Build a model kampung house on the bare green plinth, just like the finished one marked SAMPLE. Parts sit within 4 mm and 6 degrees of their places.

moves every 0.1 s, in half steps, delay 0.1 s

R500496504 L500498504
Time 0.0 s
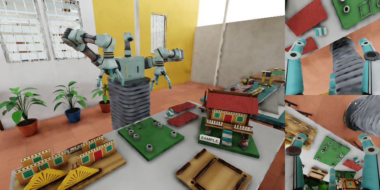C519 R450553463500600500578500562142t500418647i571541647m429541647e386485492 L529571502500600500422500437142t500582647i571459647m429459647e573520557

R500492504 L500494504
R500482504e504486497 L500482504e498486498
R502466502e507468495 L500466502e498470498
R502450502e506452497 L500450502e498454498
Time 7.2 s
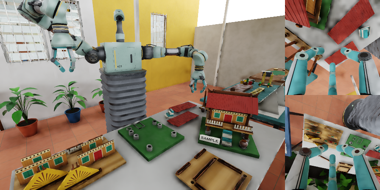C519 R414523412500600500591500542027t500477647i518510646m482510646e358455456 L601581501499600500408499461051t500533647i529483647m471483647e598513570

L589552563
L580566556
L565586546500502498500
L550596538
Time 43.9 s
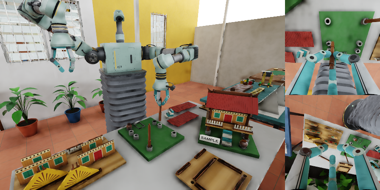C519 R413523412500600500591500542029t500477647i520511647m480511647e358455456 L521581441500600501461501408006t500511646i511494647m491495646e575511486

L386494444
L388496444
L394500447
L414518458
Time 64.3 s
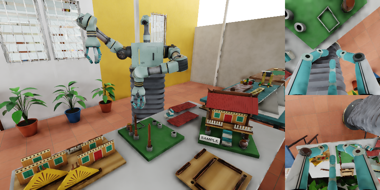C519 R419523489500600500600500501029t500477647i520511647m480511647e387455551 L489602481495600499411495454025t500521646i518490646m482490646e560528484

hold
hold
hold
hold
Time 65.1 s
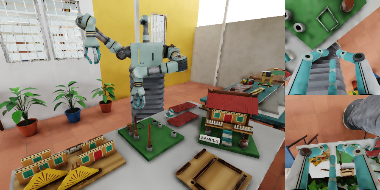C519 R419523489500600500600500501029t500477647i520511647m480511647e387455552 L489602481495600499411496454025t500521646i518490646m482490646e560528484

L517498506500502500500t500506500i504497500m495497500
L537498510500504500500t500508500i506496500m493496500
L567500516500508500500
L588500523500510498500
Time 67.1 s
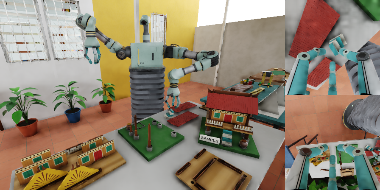C519 R419523489500600500600500501029t500477647i520511647m480511647e387455552 L555609496500600500402500480041t500528646i524486646m475486646e619523503

hold
L500514504
L500530504500498500500t500496500i497502500m503502500
L502542504i496503500m504502500
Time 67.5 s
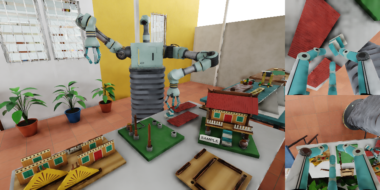C519 R419523489500600500600500501029t500477647i520511647m480511647e387455552 L555611497500600500402500480040t500528646i524486646m475486646e619524503

L502540502t500496500m504502500
L502526502t500496500i496502500m504502500
Lt500496500i496502500m504502500
L502500502t500496500i496502500m504502500
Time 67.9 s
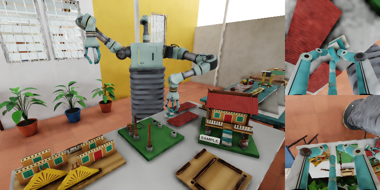C519 R419523489500600500600500501029t500477647i520511647m480511647e387455552 L555618497500600500402500479029t500523646i519489646m480488646e618529503

Lt500496500i496502500m504502500
Lt500496500i496502500m504502500
Lt500501500i496503500m504503500
Lt500501500i500501500m504503500
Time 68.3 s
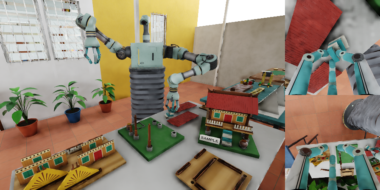C519 R419523489500600500600500501029t500477647i520511647m480511647e387455552 L555618497500600500402500479021t500519647i515491647m484490647e618529503

Lm505503500
Lm505503500
L500496502m505504500
L500482502m506504499
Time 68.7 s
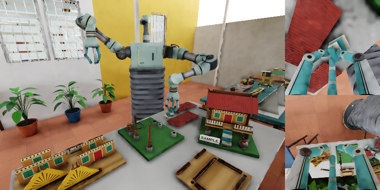C519 R419523489500600500600500501029t500477647i520511647m480511647e387455552 L555618497500600500402500479019t500521647i515491647m489492648e618529503

L498464500t500495498i495503498m505504497
L491440493500506500500t500489495i488507494m510507492
L478428485500514500500t500483492i482510489m515511488
L455436470500524500500i485509490m515511488
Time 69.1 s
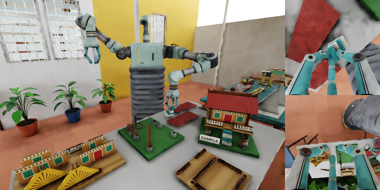C519 R419523489500600500600500501029t500477647i520511647m480511647e387455552 L554611496500600500402500481010t500520646i509494644m495494645e618526503

L439458456500532500500i489508493
L426480445500540500500i489509492m513512490
L422492442500542500500m512512490
L420496442500544502500
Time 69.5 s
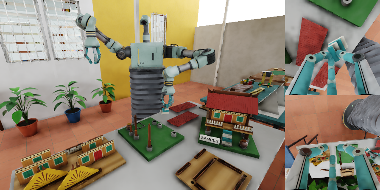C519 R419523489500600500600500501029t500477647i520511647m480511647e387455552 L542604488500600500400500503008t500519646i508494643m496493644e609519496

L420496442500542502500
L422496442498544502500
L422496442498544500500
L422498442498544500500
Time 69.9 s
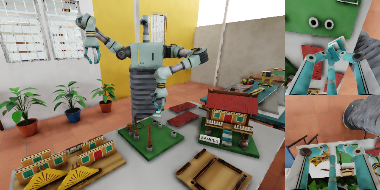C519 R419523489500600500600500501029t500477647i520511647m480511647e387455552 L527604476500600500405500530008t500519646i508494643m496494644e593517488

L420498442500542502500
L422496442500542502500
L422496442500544502500
L422496442498544500500
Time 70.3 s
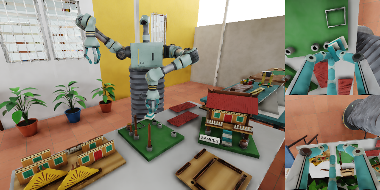C519 R418523489500600500600500501029t500477647i520511647m480511647e387455552 L512604465500600501416500555008t500519646i508494643m496494644e577517484

L424498445498542500500m511513491
L433502452498538500500
L446508459500532502500
L467518474500520502500
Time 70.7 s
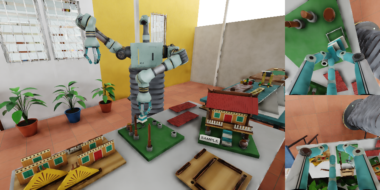C519 R418523489500600500600500501029t500477647i520511647m480511647e387455552 L498604455501600500433500575008t500519646i507494643m496494644e559518483

L483524488498510502500
L496522498
L502514502
hold
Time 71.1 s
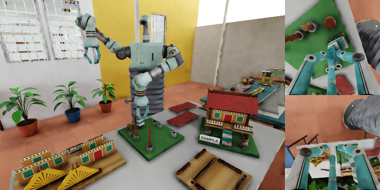C519 R419523489500600500600500501029t500477647i520511647m480511647e387455552 L495609452500600500439500579008t500519646i507494643m496494644e552522484

hold
hold
L504500502503500506500
L508502503505498513500
L512506501506498517500
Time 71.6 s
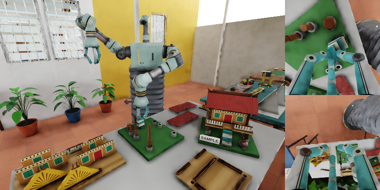C519 R418523489500600500600500501029t500477647i520511647m480511647e387455552 L495609452499600500439499579008t500519646i507494643m496494644e553523484

L510506503506498515500
L506510503
L502512504
L502510504
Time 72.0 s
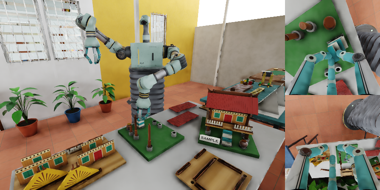C519 R419523489500600500600500501029t500477647i520511647m480511647e387455552 L496611452490599504438491578008t500519646i507494643m496494644e558526484

L502506504t500484492m510513491
hold
hold
hold
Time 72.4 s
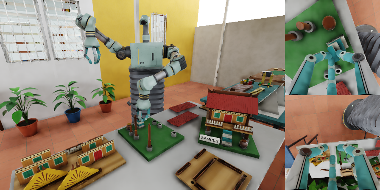C519 R418523489500600500600500501029t500477647i520511647m480511647e387455552 L496613452490599504438491578008t500519646i507494643m496494644e558527484

hold
Lt500488495i491506495m508509494
L502496502t500496498i497502498m503504498
Lt500501500i501500500m499500500
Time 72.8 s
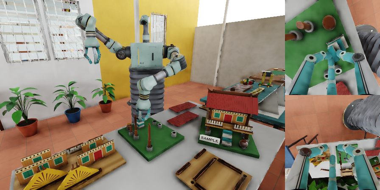C519 R419523489500600500600500501029t500477647i520511647m480511647e387455552 L496613452490599504438491578008t500519646i507494643m496494645e558527484

L502494502t500502500i502499500m498499500
L504482500t500503500i503499500m497499500
L508466501t500499500i500500499m500500499
L520450504t500502500i502499500m498499500
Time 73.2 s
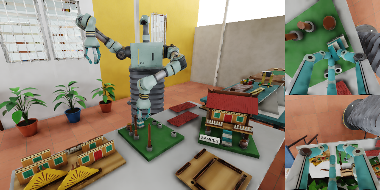C519 R419523489500600500600500501029t500477647i520511647m480511647e387455552 L496611452490599504438491578014t500523646i510493644m493492645e558527484

L535444510500498500500t500501500i504498501m495498501
L564450520t500500499i506497502m490496501
L589458527500496498500t500498500i506498502m490497501
L611466533500496498500t500499500i505498502m493498501
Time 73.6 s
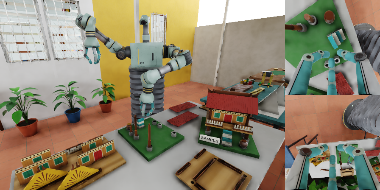C519 R418523489500600500600500501029t500477647i520511647m480511647e387455552 L504602454490599504437491577021t500523646i514490645m487490645e566519483

L617464534500494498500
L619466534500494498500i502499501m498500501
L619466536
L619466536500496496500
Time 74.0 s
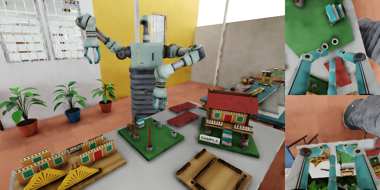C519 R419523489500600500600500501029t500477647i520511647m480511647e387455552 L525596460491600503435492575027t500522646i518489646m482489646e587512486

L619464536500496496500i501500500
L617464536500494496500
L619464534500494498500
L619466534500494498500
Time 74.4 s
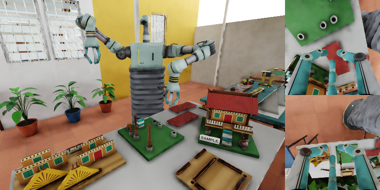C519 R419523489500600500600500501029t500477647i520511647m480511647e387455552 L547590466493600502432494573027t500522646i519489646m481489647e607506494

L619466534
L619466536502496496500
L617464536500494496500
L617464536
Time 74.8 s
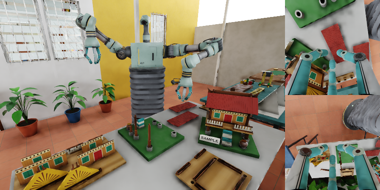C519 R419523489500600500600500501029t500477647i520511647m480511647e387455552 L569584472494600502430494571027t500522646i519489646m481489647e624502508

L617464534500494498500
L619466536500496498500
L617466536500494496500
L617466536
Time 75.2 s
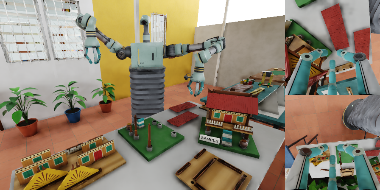C519 R419523489500600500600500501029t500477647i520511647m480511647e387455552 L590578478495600501428495569027t500522646i519489646m481489647e638499525

L615464534500494496500
L617464534
L617464534500494496500
L617466534500494496500
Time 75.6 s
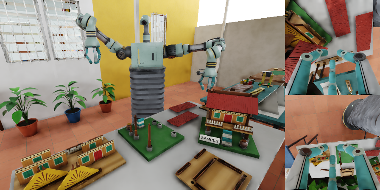C519 R419523489500600500600500501029t500477647i520511647m480511647e387455552 L612572484496600501425496567027t500522646i519489646m481489647e648500542

L617466534e522530569
L617466534498496496500e518534567
L617466536498494496500
L615478534
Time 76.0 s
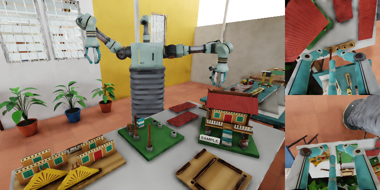C519 R419523489500600500600500501029t500477647i520511647m480511647e387455551 L634566491497600500423498564028t500522646i519489646m481489647e652506557

L611494533500494496500
L597526528
L576554523500496496500
L548574516
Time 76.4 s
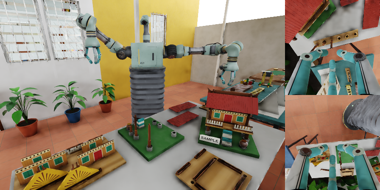C519 R419523489500600500600500501029t500477647i520511647m480511647e387455551 L654567496499600500421499562028t500522646i519489646m481489647e654511566

L527576509
L509562505
L502544502
L498524502
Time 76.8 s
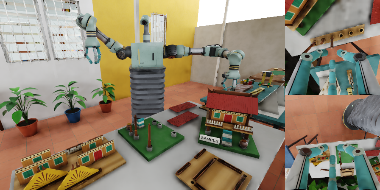C519 R419523489500600500600500501029t500477647i520511647m480511647e387455551 L659581498499600501421499561028t500522646i519489646m481489647e654513567

L498512504
hold
hold
hold
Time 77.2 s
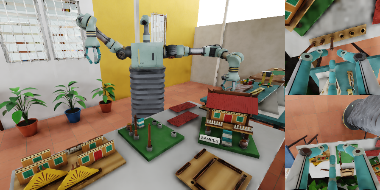C519 R419523489500600500600500501029t500477647i520511647m480511647e387455551 L659584498500600500421499561028t500522646i519489646m481489647e654514567

hold
hold
L498496502
L496496502
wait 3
L496514500
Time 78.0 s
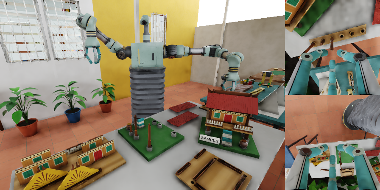C519 R419523489500600500600500501029t500477647i520511647m480511647e387455551 L659584498500600500421500561028t500522646i519489646m481489647e654514567

L494532497
L494556499
L496566500t500497500i497502500m504502500
L498564502t500496500m504503500
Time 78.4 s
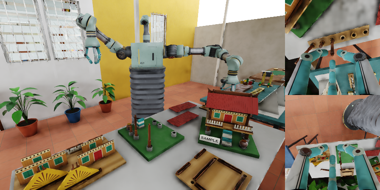C519 R419523489500600500600500501029t500477647i520511647m480511647e387455551 L658591497500600501421499561027t500522646i519489646m481489647e654513565

L498552502t500496500i496502500m504503500
L498530502t500496500i496502500m505503500
Lt500496500i496502500m505503500
Lt500496500i496502500m505503499
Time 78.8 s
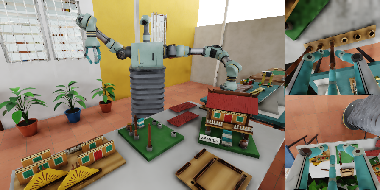C519 R419523489500600500600500501029t500477647i520511647m480511647e387455551 L658600497500600501421499561016t500516646i514491646m487492647e653514562

Lt500496500i496503500m505503499
Lt500496500i496503500m505502500
Lt500499500i499501500m501500500
Lt500495497i493504495m507504495
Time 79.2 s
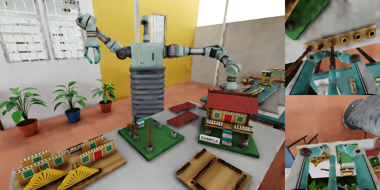C519 R419523489500600500600500501029t500477647i520511647m480511647e387455551 L658600497500600500421500561009t500513647i512493647m491494647e653514562

Lt500491494i487508491m513508491
Lt500488493i484509489m515509489
L498494502i485508491m514508491
L498480502
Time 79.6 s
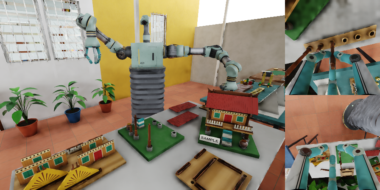C519 R419523489500600500600500501029t500477647i520511647m480511647e387455551 L658600497500600500421500561006t500512645i510494646m492496645e653514562

L498462502
L498442502
L498428504
L498404502
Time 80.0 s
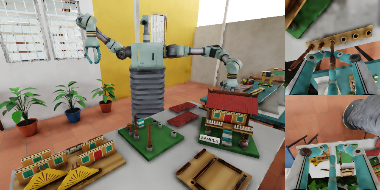C519 R419523489500600500600500501029t500477647i520511647m480511647e387455551 L658593497500600500421500561006t500512645i510494646m492496645e654514564

L500386502
L498374502
L498370502
L498370502
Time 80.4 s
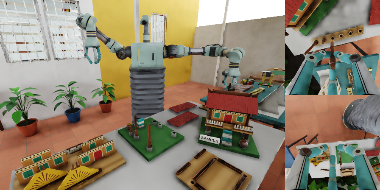C519 R419523489500600500600500501029t500477647i520511647m480511647e387455551 L658573497500600500421500561006t500512645i510494646m492496645e654513567

L498374500
L494400499
L490428497
Re503500494 L490448497e496472483
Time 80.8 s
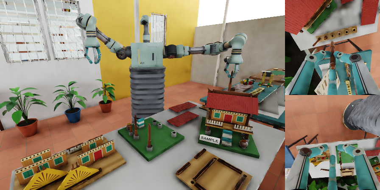C519 R419523489500600500600500501029t500477647i520511647m480511647e387455551 L658552497500600500421500561006t500512645i510494646m492496645e654510566

L490452497e495466487
L492450499e495460493
L481440492e492452481
L458430479
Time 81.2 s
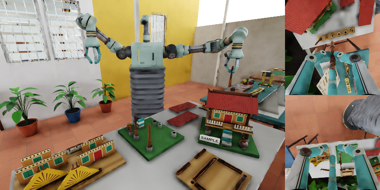C519 R419523489500600500600500501029t500477647i520511647m480511647e387455551 L656544496500600500421500561006t500512645i510494646m492496645e653505564

L430426461
L406438446
L394462441
L389480436
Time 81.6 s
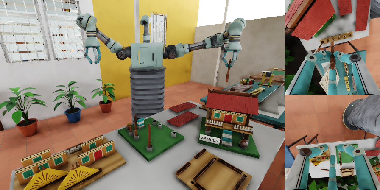C519 R419523489500600500600500501029t500477647i520511647m480511647e387455551 L643532488500600501421500561006t500512645i510494646m492496645e650494557

L391490437
L391492437
L391494437
L389494436
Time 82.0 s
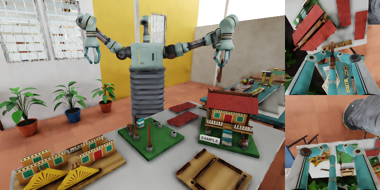C519 R419523489500600500600500501029t500477647i520511647m480511647e387455551 L623531476500600501421500561006t500512645i510494646m492496645e644486543

L389494436
L389492436
L389492436
L391492437
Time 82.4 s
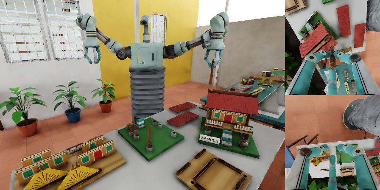C519 R419523489500600500600500501029t500477647i520511647m480511647e387455552 L603530463500600501421500561006t500512645i510494646m492496645e635482528

L391494437
L390494439
L392494439
L393492437
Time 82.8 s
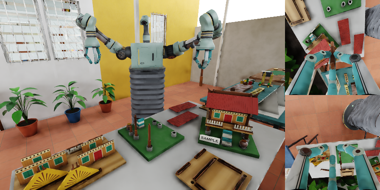C519 R419523489500600500600500501029t500477647i520511647m480511647e387455552 L582529451500600501421499561006t500512645i510494646m492496645e621479512

L393494437
L391496437498500500500
L392504439
L396518441
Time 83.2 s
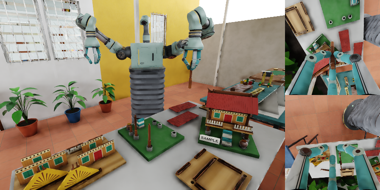C519 R419523489500600500600500501029t500477647i520511647m480511647e387455552 L562529439500600501421500561006t500512645i510494646m492496645e602478500

L408544447
L427572457
L451598470
L476614485
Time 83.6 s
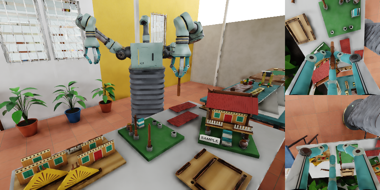C519 R418523489500600500600500501029t500477647i520511647m480511647e387455552 L545538429500600501421500561006t500512645i510494646m492496645e582483490

L491622495
L500624502
L502624504
L503624504
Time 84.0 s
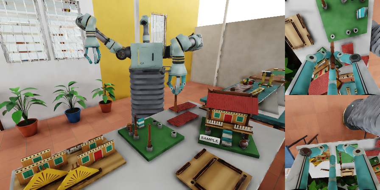C519 R419523489500600500600500501029t500477647i520511647m480511647e387455552 L543561427500600500421500561006t500512645i510494646m492496645e581496486

L502618504i486509491m513509491
L502606502
L502584502
L502562502
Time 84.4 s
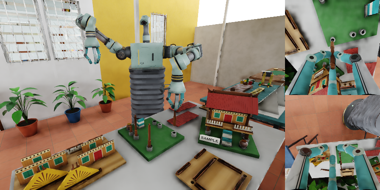C519 R419523489500600500600500501029t500477647i520511647m480511647e387455552 L543583427500600500421500561006t500512645i510494646m492496645e582510485

L502538504
L502520504
L503508504
L504502502
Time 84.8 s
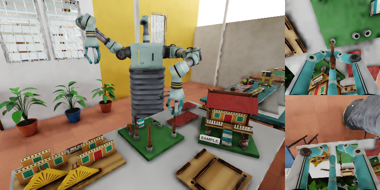C519 R419523489500600500600500501029t500477647i520511647m480511647e387455552 L543590427500600500421500561006t500512645i510494646m492496645e581516485

hold
hold
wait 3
L503496504
L505498505
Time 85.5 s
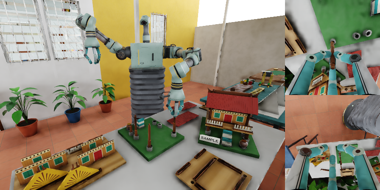C519 R419523489500600500600500501029t500477647i520511647m480511647e387455552 L543591427500600500421500561006t500512645i510494646m492496645e581516485

hold
L503498504
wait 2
L501502506500500502500
L501510508
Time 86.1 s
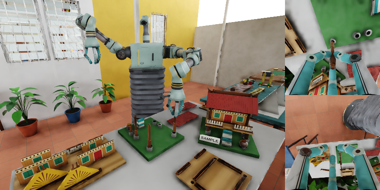C519 R419523489500600500600500501029t500477647i520511647m480511647e387455552 L543591427500600500421500561006t500512645i510494646m492496645e582516485

L501520508502500502500
L501524506
L502528504
L502526502
